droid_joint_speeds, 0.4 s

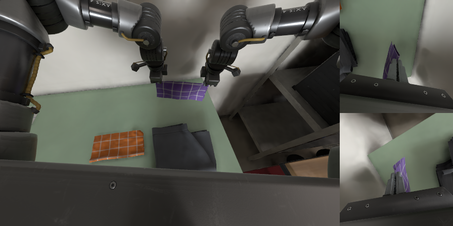R joints 109 21 -111 106 -70 -5 85, 573 -154 1026, 31 -1 -95, -95 2 -31, 2. L joints 110 10 -113 100 -67 -2 88, 577 79 1027, 31 -1 -95, 95 -2 31, 3. Torso joints 771. Base. Head 3 58. Camera 122 3 1452, 53 3 -85, 5 -100 0

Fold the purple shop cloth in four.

[-0.01, 0.00, 0.00, -0.02, 0.00, 0.00, -0.01, 0.99, -0.01, 0.00, 0.00, -0.02, 0.00, 0.00, -0.01, 0.96, 0.000, -0.162, -0.007, 0.216, 0.00, 0.00]
